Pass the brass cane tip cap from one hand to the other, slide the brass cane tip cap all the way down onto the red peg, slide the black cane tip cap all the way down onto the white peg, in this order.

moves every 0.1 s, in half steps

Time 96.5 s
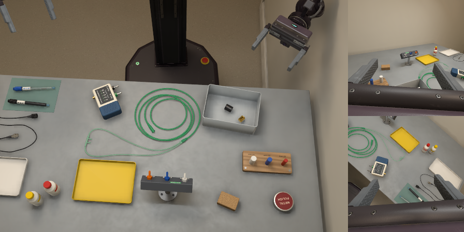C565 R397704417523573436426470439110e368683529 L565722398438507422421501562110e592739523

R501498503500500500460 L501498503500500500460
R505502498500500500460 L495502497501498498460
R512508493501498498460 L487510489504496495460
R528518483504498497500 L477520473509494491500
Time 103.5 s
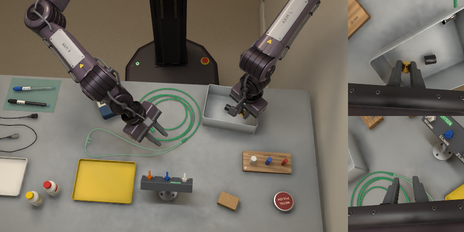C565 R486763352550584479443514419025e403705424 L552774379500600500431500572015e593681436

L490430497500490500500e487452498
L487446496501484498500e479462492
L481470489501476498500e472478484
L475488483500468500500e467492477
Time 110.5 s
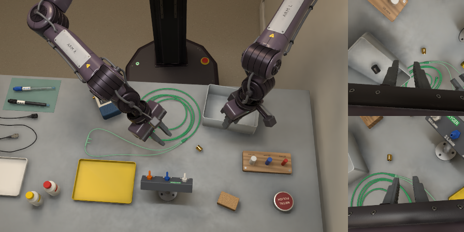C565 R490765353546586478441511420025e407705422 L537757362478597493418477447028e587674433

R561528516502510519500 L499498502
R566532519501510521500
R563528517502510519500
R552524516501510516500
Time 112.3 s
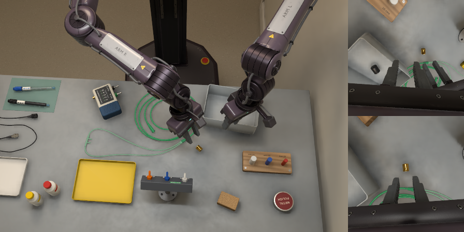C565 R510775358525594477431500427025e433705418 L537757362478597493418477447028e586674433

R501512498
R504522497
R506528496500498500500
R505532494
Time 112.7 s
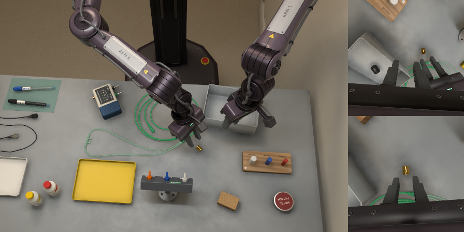C565 R512781357525594477432500427025e435706418 L537757362478597493418477447028e586674433

R507530495
R504522497
R503516499
R500510500
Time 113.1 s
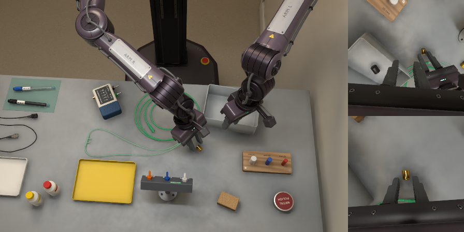C565 R513786355525594477432500427025e439708419 L537757362478597493418477447028e586674433

R500506500
hold
hold
R496498503498500499474
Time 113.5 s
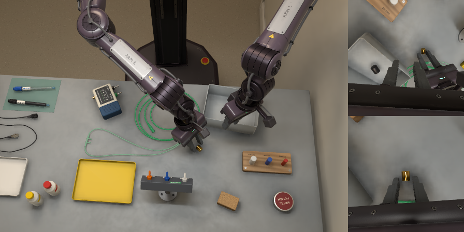C565 R513787355525594477432500427025e440708419 L537757362478597493418477447028e586674433

hold
hold
hold
hold
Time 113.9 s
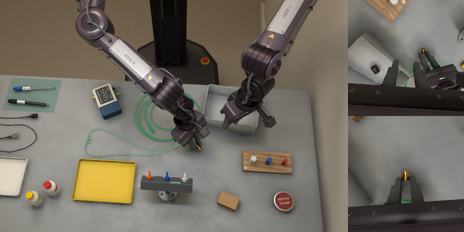C565 R513787355525594477432500427015e439708419 L537757362478597493418477447028e586674433

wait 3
R497492505
R495484506
R489470508
R487456514
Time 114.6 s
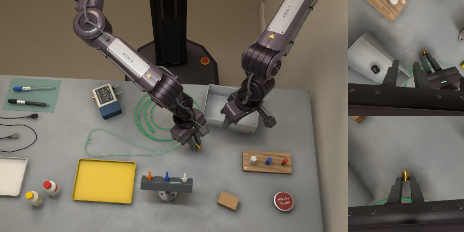C565 R512784356525594476432500427015e437707418 L537757362477597493418477447028e586674433

R482438518
R479426521
R481430520498498495500 L495496502499502502500
R487440518497496488500 L490492502499506506500
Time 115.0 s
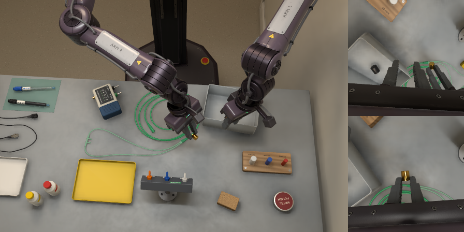C565 R509769359527593475432500426015e428703417 L537756362477597493418477448028e586674433

R492456516494494481500 L486484502499512511500
R498470513492492476500 L481480502499516515500
R502476510490490471500 L475474501500520518500
R502480510488488470500 L472472502499522520500
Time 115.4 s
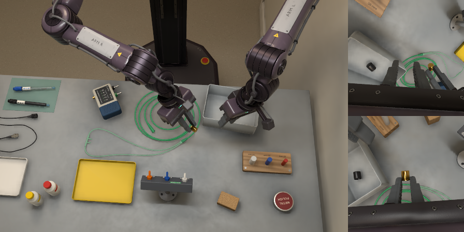C565 R508761362544585472438507422015e414706420 L533752362466594496415467458028e587674433

R502482510488488470500 L470470503498524521500
R502482510489490468500 L471470504498524523500
R502482510489490468500 L471470504498524521500
R504480511488490470500 L471470504498524521500
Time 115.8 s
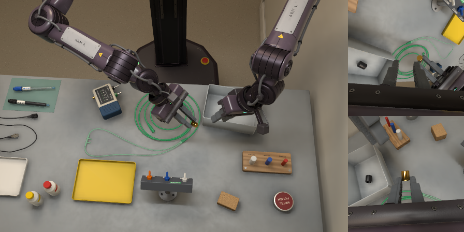C565 R509758364565570470447514416015e402713427 L527746362450587503416453474028e586674432

R504480511488490470500 L470472503498524521500
R501480512488488470500 L471476504499522520500
R500482509489490472500 L472486507498518517500
R500484509492492476500 L471498508500514513500
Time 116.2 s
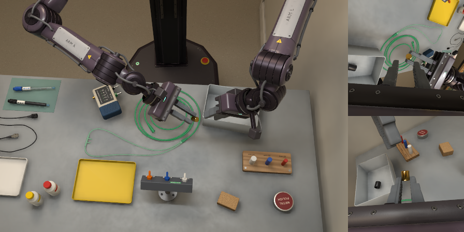C565 R510754366581551470457517411015e395719434 L521741362439578511421440489028e582674430

R501488507494494484500 L474510507501508507500
R500492504496496489500 L477516507500504504500
L483514507
R500498504 L490510506
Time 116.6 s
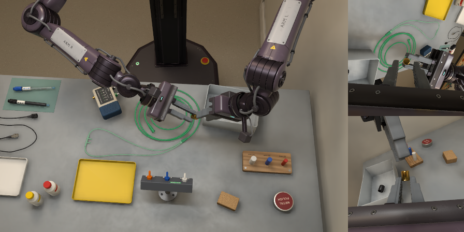C565 R510752366586542472462518409015e393721436 L516744363436576514423437492028e580676429

L496504505
hold
hold
hold
L496502505
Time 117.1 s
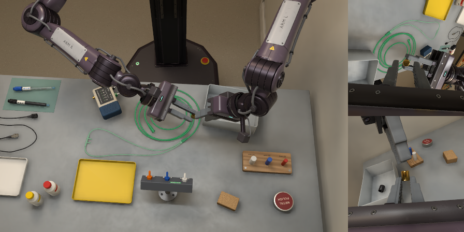C565 R510752366586542472462518409015e393721436 L515745363436576514423437492028e580677428

L492506507
L488512507
L486514506
L483514507
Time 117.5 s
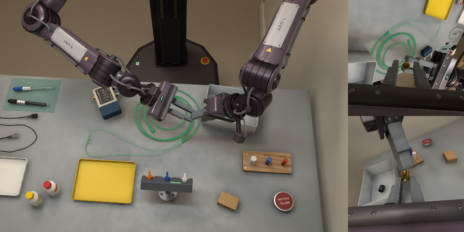C565 R510752366586543472462518409015e393721436 L512748364436576514423437492028e580678428

L486514506502500501500
L491510505
L494506504
hold
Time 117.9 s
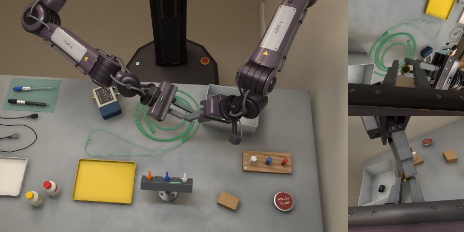C565 R510752366586542472462518409015e393721436 L510750364436575515423437491028e579680427

hold
L500498504500500500472
hold
hold
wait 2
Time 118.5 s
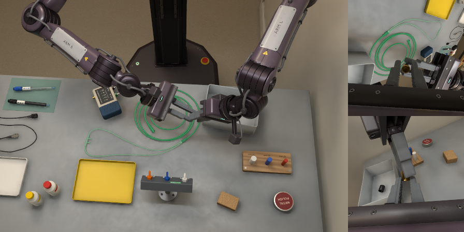C565 R510752366586542472462518409015e393721436 L510750364436575515423437491016e579680428

hold
hold
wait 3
R499498502498500499519
hold
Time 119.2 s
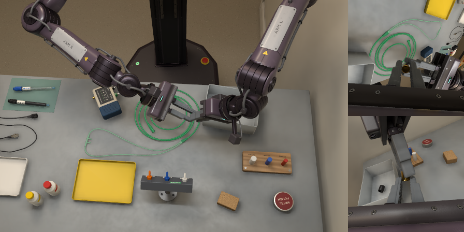C565 R510752366586542472462517409015e393721436 L510750364436575515423437491015e579680428

hold
hold
hold
hold
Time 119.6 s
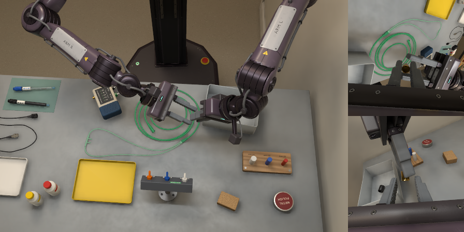C565 R510752366586542472462517409034e393721437 L510750364436575515423437491015e579680428

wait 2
R494496504
R488494507
R474490512 L502494501
R458486517 L507490499498500499500
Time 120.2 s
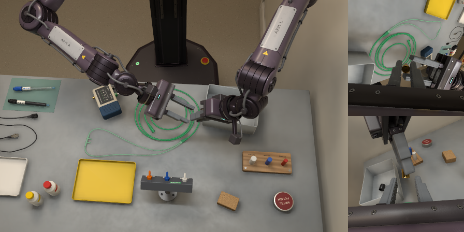C565 R507751368586542472462517409034e390720438 L511750364436575515423436491015e579680427

R442484523 L520488496497500496500
R431486527500500500500 L533490492497498492500
R425488530 L549498486495494487500
R422490533 L565506480492490480500
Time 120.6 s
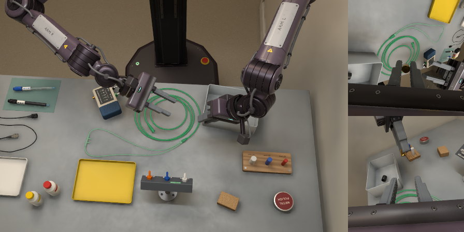C565 R492748373586542471461517409034e379716447 L518748361440579512420441491015e579677428

R419490534 L583514476488488474500
R422490533 L591522473487488472500
R431492528 L594526470486486469500
R441494525 L594526470487486467500
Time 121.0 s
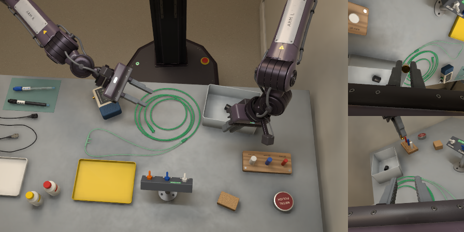C565 R474746380586542471461517409034e368709460 L537753355458591499410458487015e582674430

R458494517 L594524470486486469500
R474496512 L594524470486486469500
R488498505 L596524471486486469500
L596524471486486469500
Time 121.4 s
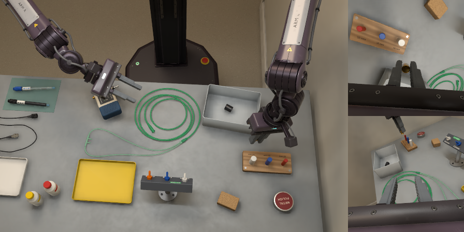C565 R467746382586542471461517409034e364706465 L559759348482597486404479481015e583674431

L591524473486486469500
L580526477487488472500
L562526483490492480500
L545526491494494486500
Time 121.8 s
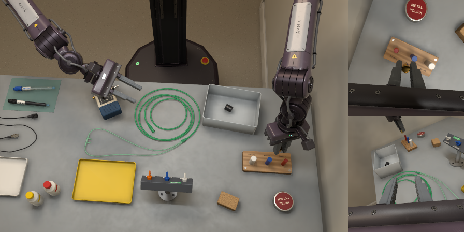C565 R468746382586542471461517409034e364706465 L576765342503597477404497473015e583676430

L524524496495496491500
L509516500
L503508504
hold
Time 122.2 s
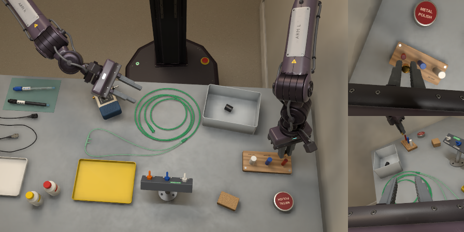C565 R468746382586542471461517409034e364706465 L580769341507597475404500472015e583678430

hold
hold
L504498497
L506500492498500499500
L508502488
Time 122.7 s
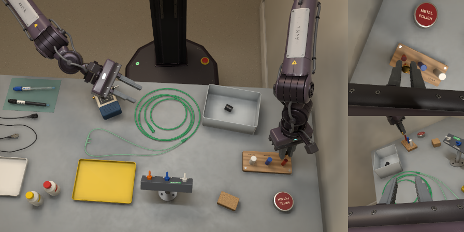C565 R468746382586542471461517409034e364706465 L581769340507596475404500472015e582679429

L510504489
L509506491
L507510495498500499500
L504512497
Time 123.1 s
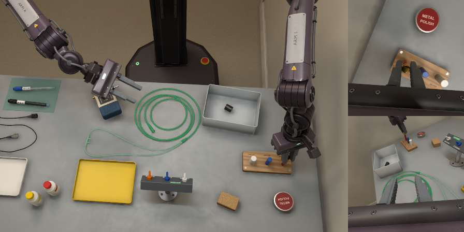C565 R468746382586542471461517409034e364706465 L582771337508596474404500472015e579681428

L501512503
L500514504
L501516503
L501516503
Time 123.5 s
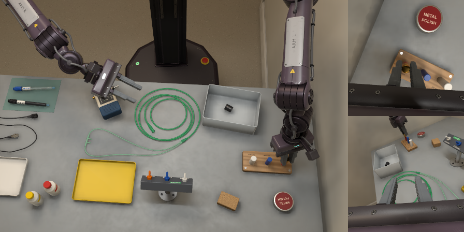C565 R468746382586542471461517409034e364706465 L583774337508596474404500472015e579683427

L500514504
L500510504
L498504504
R501498503
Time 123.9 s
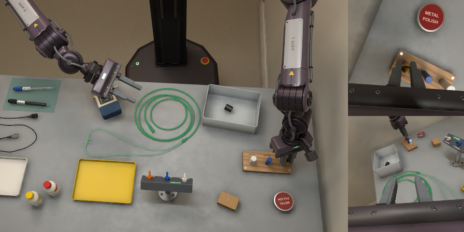C565 R468746382586542471461517409034e364706465 L583776337508596474404500471015e579684427

hold
hold
L500504504502500501514
hold
L500504504500500500500
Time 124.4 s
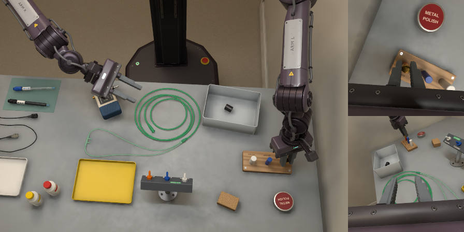C565 R468746382586542471461517409034e364706465 L583777337508596474404500471020e578685427

hold
hold
L499496502
hold
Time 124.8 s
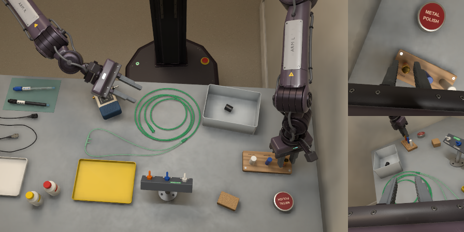C565 R468746382586542471461517409034e364706465 L583777337508596474404500471029e578685427

hold
hold
L500492504
L501482507
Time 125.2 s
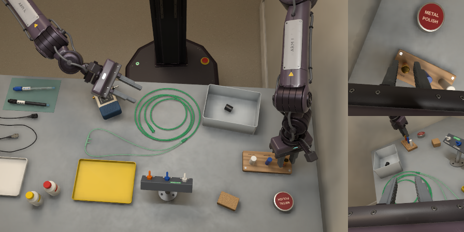C565 R468746382586542472462517409034e364706465 L582776337508596474404500471029e578685427

L500468509
L497456510
L496442513502498501500
L490436520505496504500
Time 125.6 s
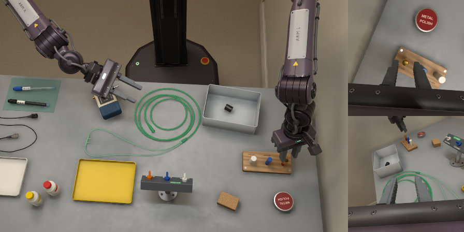C565 R468746382586542472462517409034e364706465 L582767338508596474404500471029e581679429

L482446532507492508500
L473462542513488511500
L464484551517484515500
L459500558522480519500
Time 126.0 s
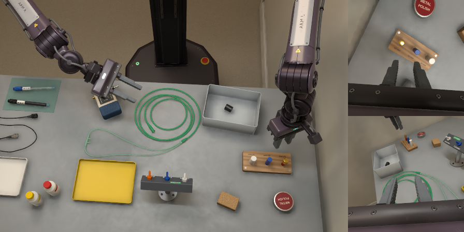C565 R468746382586542471462517409034e364706465 L575759348500599485408494460029e584674431

L456508563523480520500
L452510563523480520500
L453508564522478519500
L453508564522478519500e507506503
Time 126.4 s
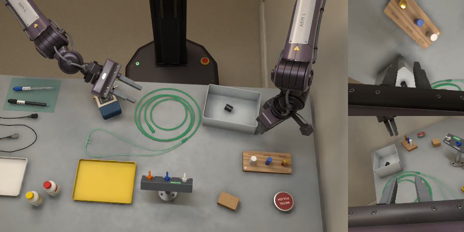C565 R468746382586542472462517409034e364706465 L566761360487599499416489446029e587675433

L452508563523480522500e508498506
L452508561523480522500e510500507
L452506561523480520500
L452506561523478520500
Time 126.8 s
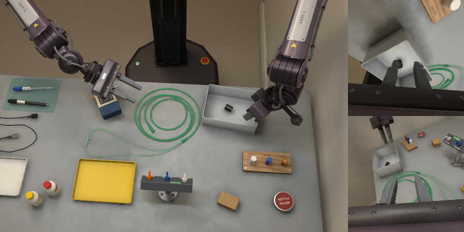C565 R468746382586542471461517409034e364706465 L553763375469594514430488430029e591676435

L452506561523478522500
L453506560521480521500
L459504553518482518500
L465502545517484515500
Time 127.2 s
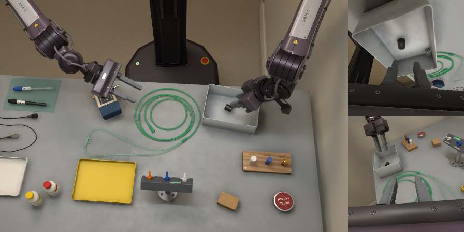C565 R468745382586542472462517409034e364706465 L544764387453585522443490418029e597682440

L474502532512490512500
L483502521507494508500
L492500512
hold
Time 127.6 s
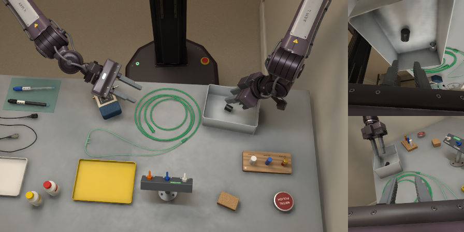C565 R468746382586542471461517409034e364706465 L540765390448582524447492415029e600685443

hold
L501506503
L499516502
L499528502
L501540503
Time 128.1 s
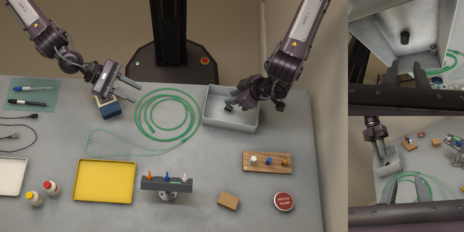C565 R468746382586542471461517409034e364706465 L540768390448582524447492416029e599686442

L501546503500498500500
L501550503
L499544502499500502500
L498536504
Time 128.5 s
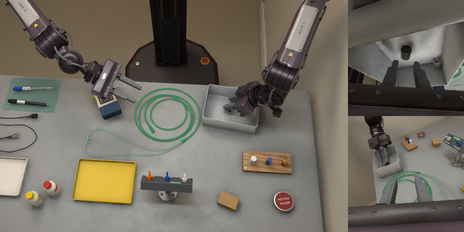C565 R468746382586542471461517409034e364706465 L540779390447582524448492415029e598691441

L500528504
L501520503
L499512502
L499506502
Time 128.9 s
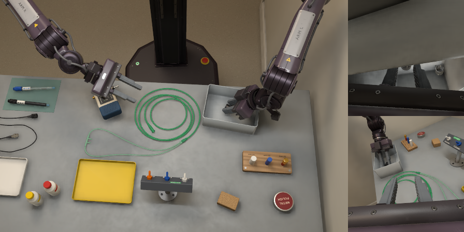C565 R468746382586542471461517409034e364706465 L540784390447581524448491415029e597694440

hold
hold
L499498502500500500471
Le494494490
hold
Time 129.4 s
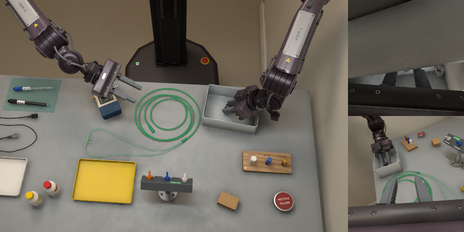C565 R468746382586542471461517409034e364706465 L540785390447581524448491415029e597693440

L501498503
hold
hold
hold
hold
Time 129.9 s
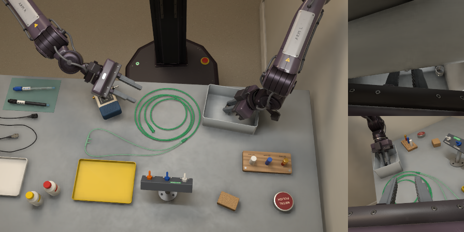C565 R468746382586542471461517409034e364706465 L540785390447581524448491415021e597693440

L499494502
L499486502
L502468501
L502452501
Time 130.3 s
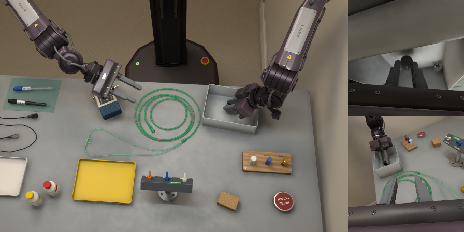C565 R468746382586542472462517409034e364706465 L540780390447581524448491415021e597691440

L502434501499500497500
L503424499
L503428493496500494500
L507442486493500488500
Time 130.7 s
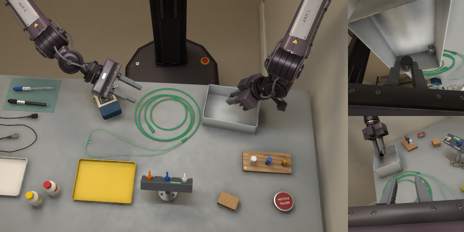C565 R468746382586542471462517409034e364706465 L541765389451584522448491415021e600685442

L511462477487500480500
L514480467485500475500
L516490463483500472500
L514494462481500471500e472468480
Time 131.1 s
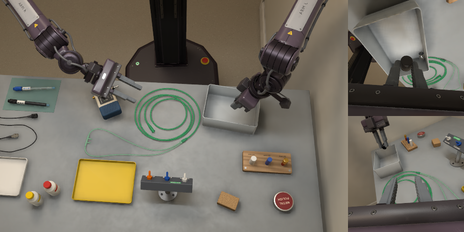C565 R468746382586542472461517409034e364706465 L544760381468594511446492416021e597679440

L516496463481500471500e469460481
L518494462481500471500e468466480
L518494462481500471500
L517492461481500471500
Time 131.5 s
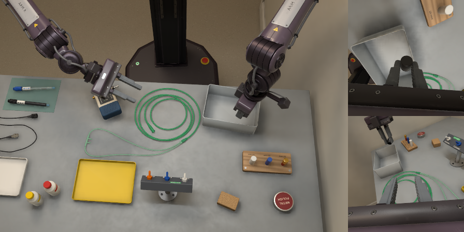C565 R468745382586542471461517409034e364706465 L548760372490599497444492418021e591672437

L517494460482500469500
L519494460482500469500
L518498462481502471500
L517500461481502471500
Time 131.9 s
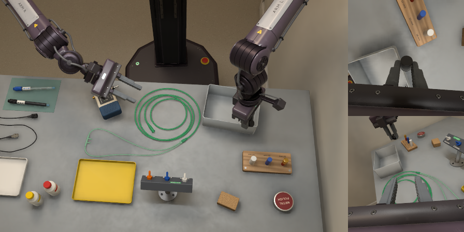C565 R468746382586542471461517409034e364706465 L552759362513598483442494419021e584669433

L517504461481500471500
L516508463481500471500
L518508462479500470500
L518506462479500470500
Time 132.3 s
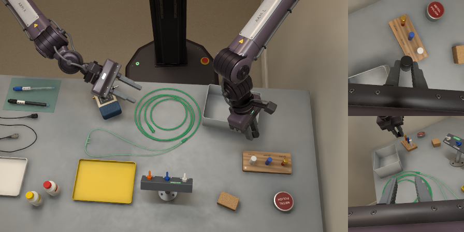C565 R468746382586542471461517409034e364706465 L555760354532590471441496420021e575669428

L518506462481500471500
L516508463481500471500
L516506463481500471500
L515506465481500471500
